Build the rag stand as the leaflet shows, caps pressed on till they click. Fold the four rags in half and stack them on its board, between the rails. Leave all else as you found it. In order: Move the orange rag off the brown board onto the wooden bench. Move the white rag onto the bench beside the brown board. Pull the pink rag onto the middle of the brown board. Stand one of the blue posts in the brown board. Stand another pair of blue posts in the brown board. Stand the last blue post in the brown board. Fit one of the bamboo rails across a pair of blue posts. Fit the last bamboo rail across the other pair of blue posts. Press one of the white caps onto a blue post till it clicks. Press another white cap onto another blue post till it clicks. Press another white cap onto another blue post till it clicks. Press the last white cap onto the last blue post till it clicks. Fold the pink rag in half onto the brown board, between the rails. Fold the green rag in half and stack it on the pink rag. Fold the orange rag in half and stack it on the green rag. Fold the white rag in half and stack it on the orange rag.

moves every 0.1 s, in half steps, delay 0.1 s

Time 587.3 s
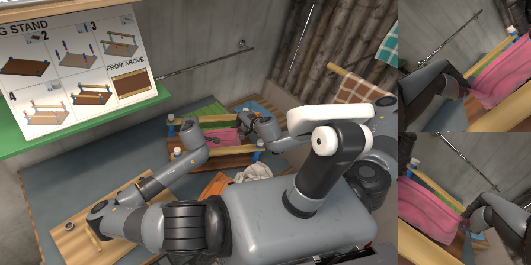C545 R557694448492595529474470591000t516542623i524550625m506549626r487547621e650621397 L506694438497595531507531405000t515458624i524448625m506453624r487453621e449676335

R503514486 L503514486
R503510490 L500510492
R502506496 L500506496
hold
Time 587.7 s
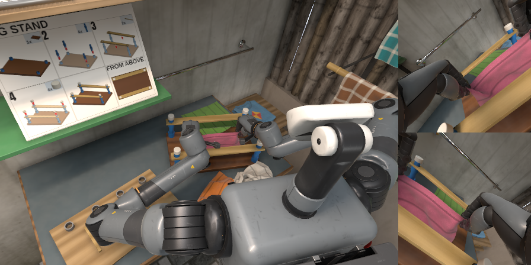C545 R557697445492595529474470592000t516542623i524550625m506549626r487547621e651623397 L507697436497595531507531405000t515458624i524448625m506453624r487453621e449678333

hold
hold
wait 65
R500504502 L500504502
R502508504498500500500 L500508504498500500500
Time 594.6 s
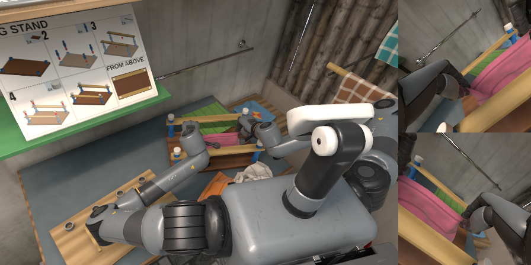C545 R557697445492595529474470592000t516542623i524550625m506549626r487547621e651623397 L507697436497595531507531405000t515458624i524449625m506453624r487453621e449678332

R502510506 L500510506
R502508506 L502510506498500500500
R502508506498500500500 L502510504498500500500
R504510506 L502510504498500500500
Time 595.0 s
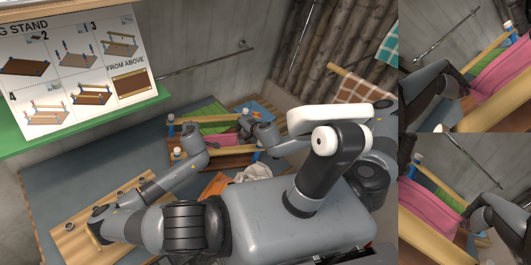C545 R558699446492596528473471592000t516542623i524550625m506549626r487547621e650624398 L507699437497596529507530405000t515458624i524449625m506453624r487453621e449678333

R504510504 L502510506498500500500
R502510504498500500500 L502508506498500500500
R502510506 L500508506498500500500
R502508506 L500510506498500500500
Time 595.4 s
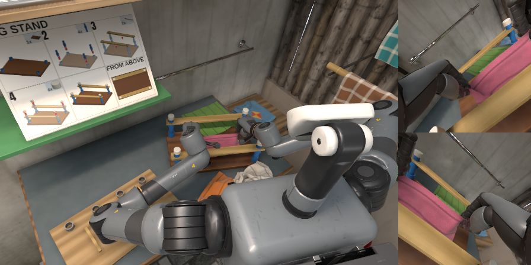C545 R558701448492596527473472592000t516542623i524550625m506549626r487547621e650625398 L507701438498596528507528404000t515458624i524449625m506453624r487453621e450679334

R502508506498500500500 L502510506498500500500
R501508508 L502508506498500500500
R501508508 L500508506
R502508506498500500500e492496503 L500510506498500500500
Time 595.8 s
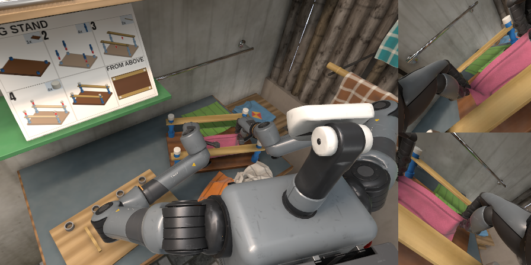C545 R558703449492596526473473593000t516542623i524550625m506549626r487547621e650626398 L508703439498596526507527404000t515458624i524449625m506453624r487453621e451679335

R502508506 L500510506
R502508506 L500508506498500500500
R502510506498502500500 L502508506
R501508508 L501508508
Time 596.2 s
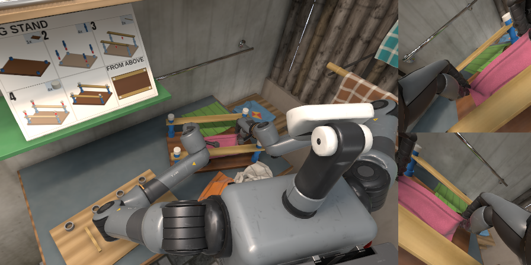C545 R558705450493597525473474593000t516542623i524550625m506549626r487547621e649626399 L508705441498597525507525403000t515458624i524448625m506453624r487453621e452679336

R501508508498500500500 L500508508498500500500
R501508508 L500508508
R501508508 L502508506
R501508508498500500500 L502508506498498500500
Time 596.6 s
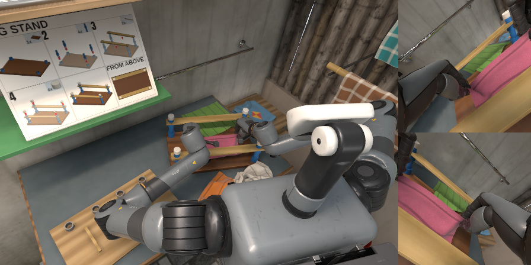C545 R559707452493597524474475593000t516542623i524550625m506549626r487547621e648626399 L508707443498597524507524403000t515458624i524448625m506453624r487453621e453680338

R501506508 L500508508
R500506508 L500508508
R500508508 L500508508
R501508508498500498500 L500508508498500500500
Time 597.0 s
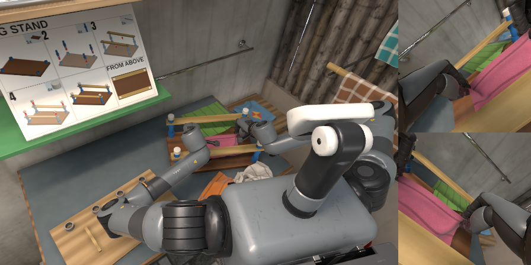C545 R559709454493597523474476594000t516542623i524550625m506549626r487547621e647627400 L508709444498597523507523403000t515458624i524448625m506453624r487453621e454680339

R501508508 L500508508
R501508508 L500508508
R502508506 L500508508
R502508506 L500506508500498500500
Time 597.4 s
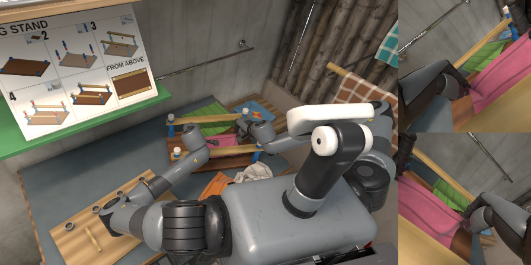C545 R559711456494597522473477594000t516542623i524550625m506549626r487547621e646628400 L508711446499598522507522403000t515458624i524448625m506453624r487453621e455680340

R501508508498500500500 L500506508498498500500
R500508508 L500508508
R500506508 L500510508e500496506
R501508508 L500508506
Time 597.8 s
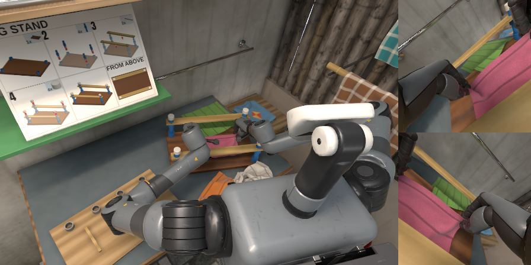C545 R559713457494598521473478594000t516542623i524550625m506549626r487547621e645629401 L508713448498598521508521403000t515458624i524448625m506453624r487453621e456681341

R501508508 L500508506
R500508506 L500508506
R500506506498500500500 L498508508
R500508508 L498508508
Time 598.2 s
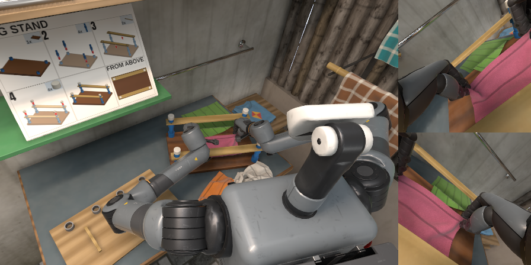C545 R559714459494598521473478594000t516542623i524550625m506549626r487547621e645630401 L508714449499598521508521403000t515458624i524448625m506453624r487453621e457680342

R500508508 L498508508498500500500
R500508506 L498508506
R500508508 L500508506
R500508508 L500510506
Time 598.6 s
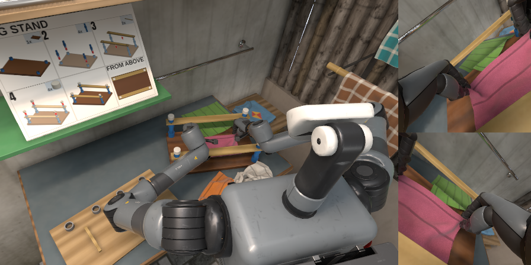C545 R559716461494598520473479594000t516542623i524550625m506549626r487547621e644631402 L508716451499598520508520402000t515458624i524448625m506453624r487453621e457680343

R500508506 L498508508
R500508506 L498508506
R500508506e494502504 L498508506
R500508508e490500505 L498510506
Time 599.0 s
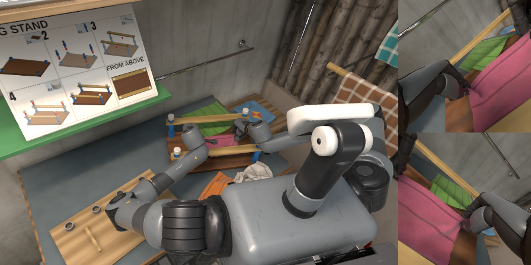C545 R558718462494598520473479594000t516542623i524550625m506549626r487547621e643633402 L508718452499598520508520402000t515458624i524448625m506453624r487453621e458681344

R500508508 L498508506
R500508506 L498508506
R500510506 L498510506
R500508508 L500508508
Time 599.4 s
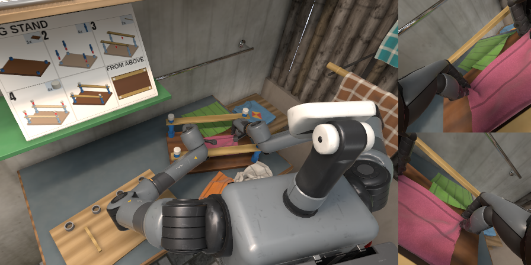C545 R558720464494598520473479594000t516542623i524550625m506549626r487547621e641634403 L507720454499598520508520402000t515458624i524448625m506453624r487453621e459680345

R500508506 L500508508
R500504504 L500504504
hold
hold
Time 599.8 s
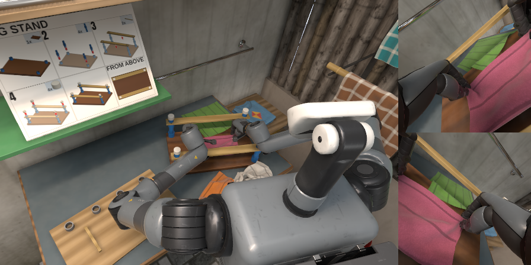C545 R558721465494598520473479594000t516542623i524550625m506549626r487547621e640634404 L507721455499598520508520402000t515458624i524449625m506453624r487453621e460681345

hold
Rt505528487i499483493 Lt506471486m500507496r500499500
Rt504519492i499488495m500495496r500504501 L498502500t504480491i499513494m500501498r500495500
Rt502502498i500502499m500508500r499510501 Lt502498498i500497500m500493501r499487501
Rt501490500i501512500m500514499r499514501 Lt502511500i501490500m500485501r499485500
Rt501487501i501513500m500514500r499509500 Lt502514501i501486501m500488501
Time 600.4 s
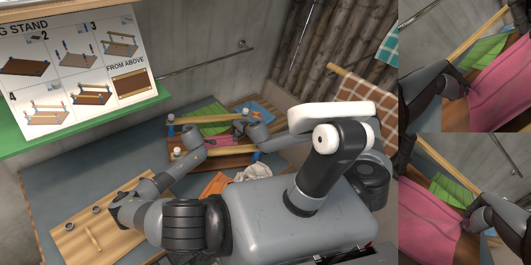C545 R558721465494598520473479594000t516542623i524552625m506551625r487552621e640634404 L507722455499598520508520402000t515458623i524447625m506451624r487447621e460681345

Rt501486501i501512499m500509499r499507499 Lt501514501i501487499m500490500r499494499
Rt500494501i500505500m500503500r500504499 Lt500506500i500496499
Rt500499500i500501500 Lt500501500r500499500
Ri500499500r500502500 Lt500499500
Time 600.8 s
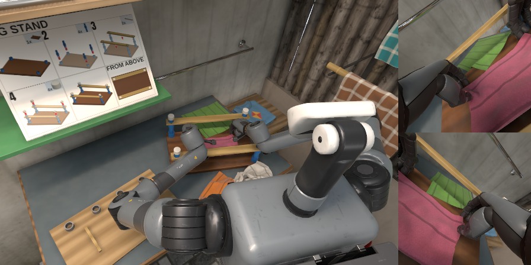C545 R558721465494598520473479594021t517528624i525565624m506565624r486563621e640634404 L507722455499598520508520402020t517472624i525434625m506437624r486436621e460681345

Li500501500
hold
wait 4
R500488498 L502488498
R500476494 L502474496502500500500
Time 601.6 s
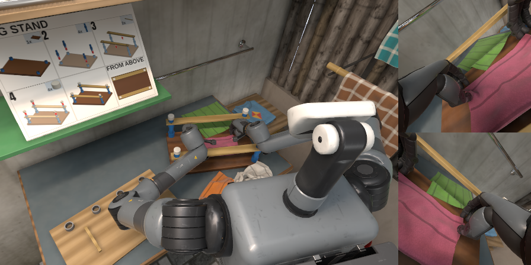C545 R558721465494598520473479594019t517529623i525564624m506565625r486565621e640634404 L507722455499598520508520402018t517471624i525436625m506436624r486436621e460681345

R502462492 L502460494
R502450492 L503452490
R500446492e512462493 L503446490
R502448492e512460493 L500446492
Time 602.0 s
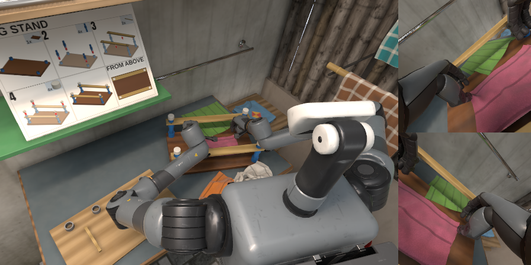C545 R558714464494598520473479594019t517529623i525564624m506565625r486565621e643630402 L508714454499598521508521403018t517471624i525436625m506436624r486436621e458679345

R502448492 L500448494
R500446492 L502446492e487480511
R501448490 L503448490
R502448492 L502446492
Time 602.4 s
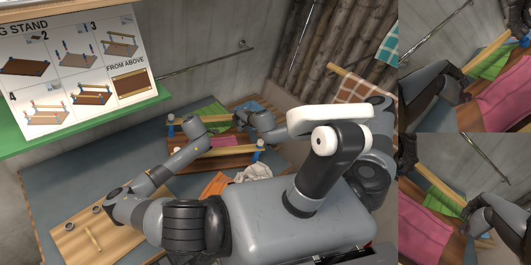C545 R558702462494598520473479594019t517529623i525564624m506565625r486565621e646622401 L508702452499598521508521403018t517471624i525436625m506436624r486436621e456676347

R500452494 L500452494
R500460494 L500460494
R500470494e506478492 L500470494
R502478498e504482494 L500480496
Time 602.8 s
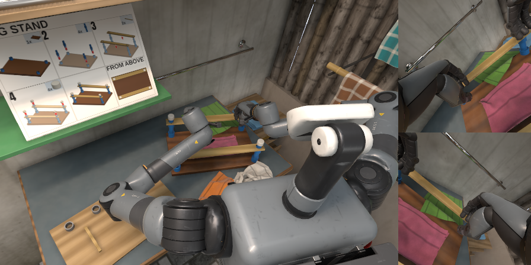C545 R559692460494598520473479594019t517529623i525564624m506565625r486565621e648617398 L508692451499598521508521403018t517471624i525436625m506436624r486436621e454673349

R500488498e500490498 L502488498
hold
hold
hold
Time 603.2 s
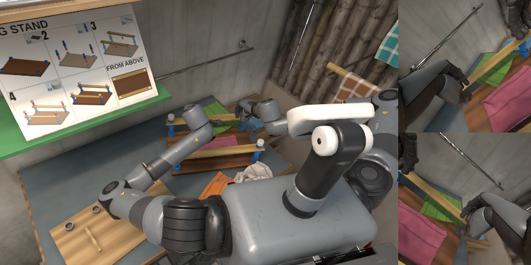C545 R559689460494598520473479594019t517529623i525564624m506565625r486565621e648615398 L508689450499598521508521403018t517471624i525436625m506436624r486436621e454672349

Re508516499
Re516540497
Re520556495
Re516558495
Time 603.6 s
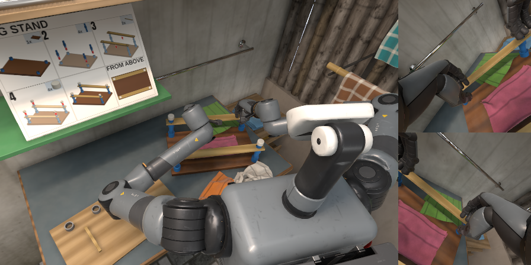C545 R559689460494598520473479594019t517529623i525564624m506565625r486565621e650619397 L508689450499598521508521403018t517471624i525436625m506436624r486436621e454672349

Re514562495
Re510566493
Re511572489
Re505574488
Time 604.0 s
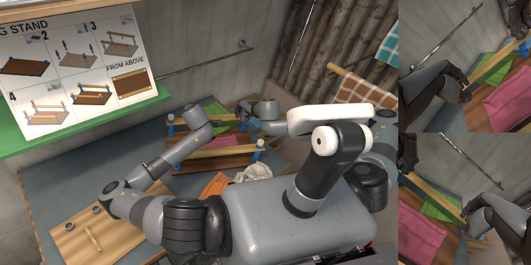C545 R559689460494598520473479594019t517529623i525564624m506565625r486565621e653632396 L508689450499598521508521403018t517471624i525436625m506436624r486436621e454672349

Re501574486
R502502500e495578484
Re489582481
Re483584479
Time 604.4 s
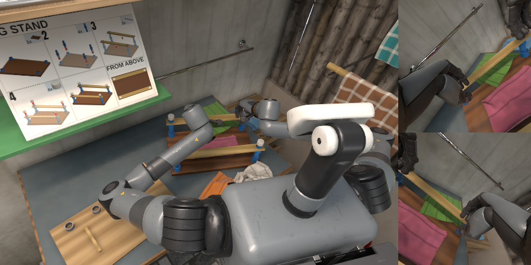C545 R559689460494598520473479594019t517529623i525564624m506565625r486565621e653649393 L508689450499598521508521403018t517471624i525436625m506436624r486436621e454672349

Re475584476
Re468586474
R500500500e460586471
Re452582469
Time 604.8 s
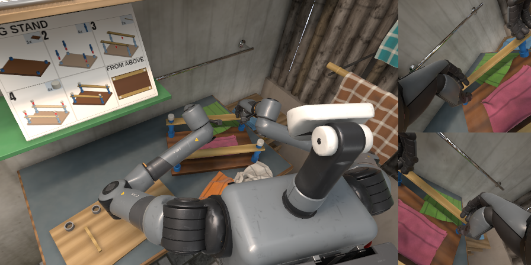C545 R559689460494598520473479594019t517529623i525564624m506565625r486565621e648667388 L508689450499598521508521403018t517471624i525436625m506436624r486436621e454672349

R500500500e444578464
R500502500e456554473
Re481522489
L500500500
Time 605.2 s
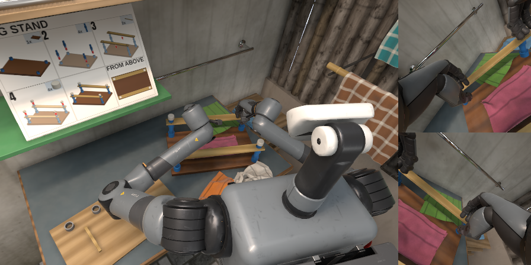C545 R559689460494598520473479594019t517529623i525564624m506565625r486565621e638682381 L508689450499598521508521403018t517471624i525436625m506436624r486436621e454672349

hold
hold
R511498511498498500500t500497500i500503500m500503500r500503500 L516498507498496500500t500503500i500497500m500497500r500497500
R524498526496494500500t500491500i501509500m500509500r499509500 L533498514498490500500t500508500i501492500m500491500r499491500
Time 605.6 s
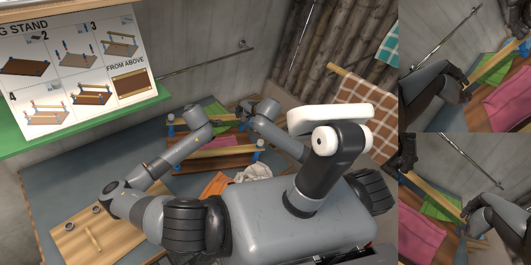C545 R559689460494598520473479594019t517529623i525564624m506565625r486565621e637683381 L508689450499598521509521403019t517471624i525436625m506436624r486436621e454672349

R541498545496492498500t500486500i501514500m500513500r499514500 L553498521496486500500t500513500i501487500m500486500r499486500
R551498555496490498500t500488500i501512500m500512500 L566498528494482500500t500513500i501488500m500487500
R554496560494488498500r499507500 L572498531494482500500i501492500r499493500
R554496560494486498500 L572496529494482500500e570486559
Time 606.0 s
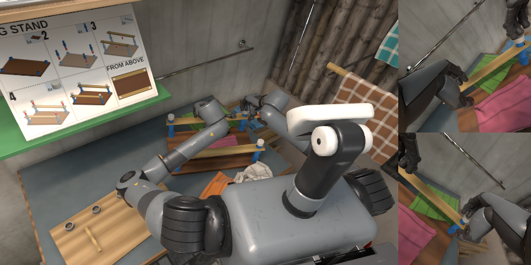C545 R568689470495599516466483593046t517516624i526578624m506578625r485578621e641679383 L521689455497599517520517404046t517484624i526422625m506422624r485422621e464673359

R554496560496488498500 L570496528496482500500e571480555
R553496557496488498500 L570496528496482500500r500499500
R547496553494488500500 L564498526496482498500
R541496547496490500500 L557498522496486498500
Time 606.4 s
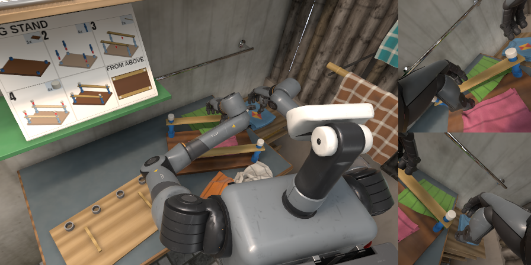C545 R580688483495599511457488589049t517514624i527580624m506580625r484580621e644673387 L536688461496599512533513407050t517487624i527420625m506420624r484420621e480669371

R532498534498494498500 L541498517496490500500e545476525
R521498521498496498500 L527496510498492500500e527476518
R509498511 L514498505e511486509
L504500500
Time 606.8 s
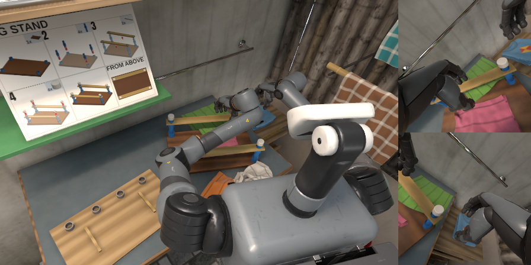C545 R586688490495600509453490587050t517514624i527580624m506580625r484580621e643668390 L544688464495599509540511409051t517487624i527420625m506420624r484420621e491665377

hold
hold
hold
hold
B504500503
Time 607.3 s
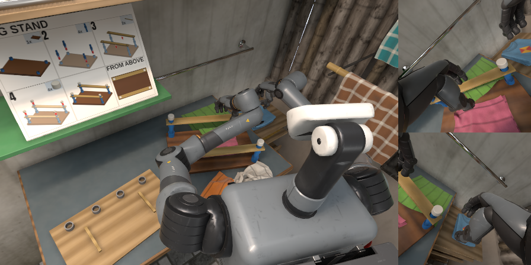C545 R586688490495600509453490588050t517514624i527580624m506580625r484580621e643668391 L544688464495599510540511409051t517487624i527420625m506420624r484420621e491664377

B515500510
B530501520
L493506510 B542501528
L491508511 B549501532
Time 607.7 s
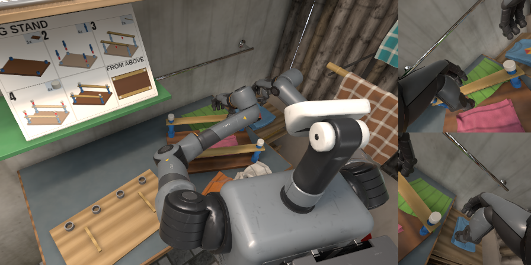C545 R579687495495599509450489586050t517514624i527580624m506580625r484580621e639668399 L539687469495599510543512410051t517487624i527420625m506420624r484420621e487664381

R496504506 B549501531
B543501529
B531501520
B516500509
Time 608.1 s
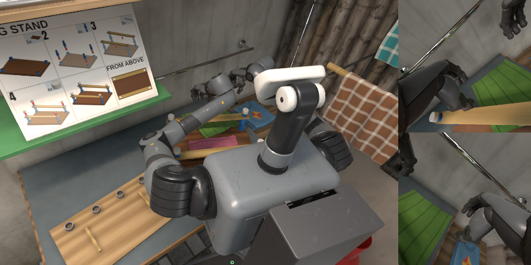C545 R555689518494600508442491581050t517514624i527580624m506580625r484580621e624668426 L517689488494599508551510415051t517487624i527420625m506420624r484420621e475664393

L506494492
R508494493502500502500
hold
hold
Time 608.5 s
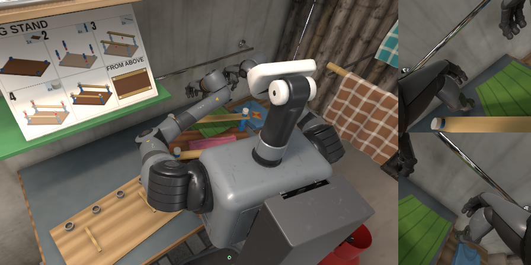C545 R551688521494599508441490580050t517514624i527580624m506580625r484580621e621668431 L513688490494599509553511416051t517487624i527420625m506420624r484420621e473664396

hold
hold
L500498498
hold
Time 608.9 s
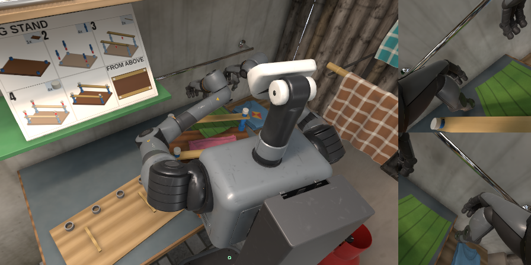C545 R551688521494599508441490580050t517514624i527580624m506580625r484580621e622668431 L513688491494599509552511416051t517487624i527420625m506420624r484420621e473664396

hold
R496514506 L496514506
R493528510498500498500 L491530511498500498500
R491544513 L487544517
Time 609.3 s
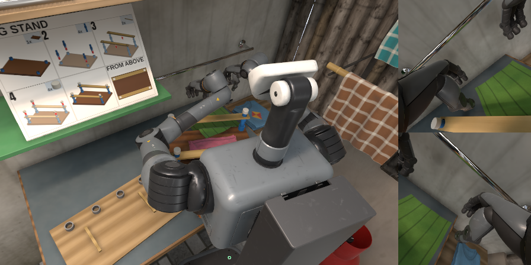C545 R551689522494599508441489580050t517514624i527580624m506580625r484580621e621668431 L513689491494599509553511416051t517487624i527420625m506420624r484420621e473664396

R487554517498500498500 L485556521496500498500
R487562519496500498500 L485562523
R487560521 L483562523498500498500
R487560521498500498500 L480560525498500496500
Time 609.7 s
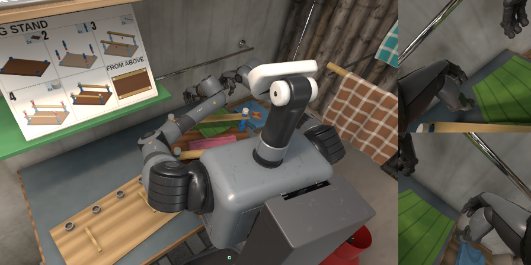C545 R548700525495600506441493580050t517514624i527580624m506580625r484580621e616670432 L510700495495600506553508415051t517487624i527420625m506420624r484420621e475666395

R487558521498500498500 L480558527498500496500
R485558521498500498500 L478556527498500498500
R485558523498500498500 L476554529
R485552521 L478548527
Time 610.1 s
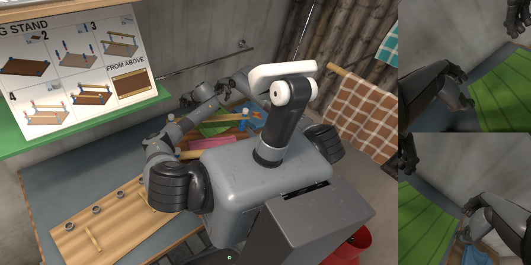C545 R545713530497600504440495580050t517514624i527580624m506580625r484580621e608671433 L505714500497600504553505415051t517487624i527420625m506420624r484420621e478667396

R487542519500500498500 L478542525500500498500
R489532513 L483530519
R494522508 L489518513500500500500
R498510504 L496510506
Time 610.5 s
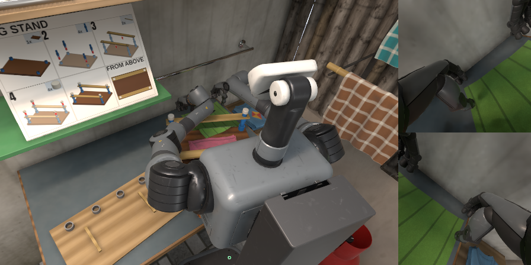C545 R542723534498600503440497580050t517514624i527580624m506580625r484580621e600670435 L501723506499600503553503415051t517487624i527420625m506420624r484420621e484666398

hold
hold
L498498500
hold
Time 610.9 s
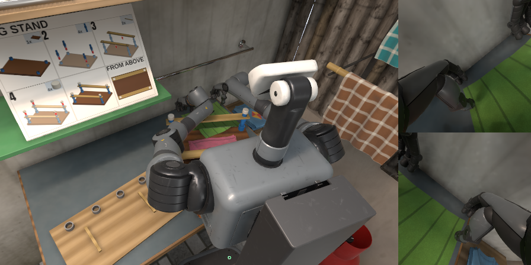C545 R542724535498600503440496580050t517514624i527580624m506580625r484580621e598670435 L501724507498600503553503415051t517487624i527420625m506420624r484420621e486665398

hold
R500502500 L500502500
R500506500 L500506498
R500510498 L502510498
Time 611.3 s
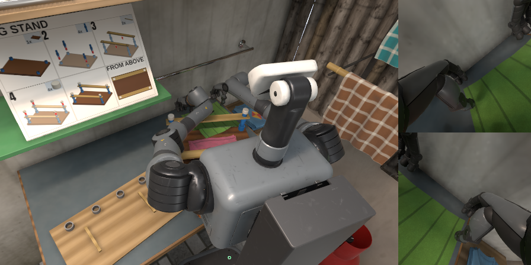C545 R542724535498600503440496580050t517514624i527580624m506580625r484580621e598670435 L500725507498600503553503415051t517487624i527420625m506420624r484420621e486665398

R500510498 L502510498
R502510498 L500510498
R502510498 L500510498
R500510498 L500510498
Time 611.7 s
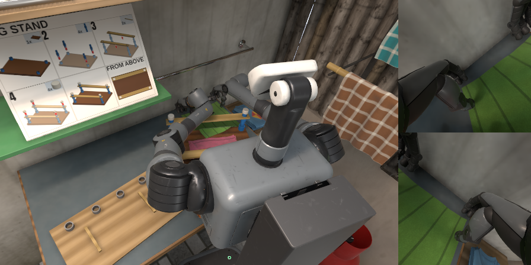C545 R542727535498600503440496580050t517514624i527580624m506580625r484580621e598670435 L501727506498600503553504415051t517487624i527420625m506420624r484420621e486666398

R500510500 L500510500
R502510500 L500510500
R500510498 L502510498
R500500500 L500500500t500499500
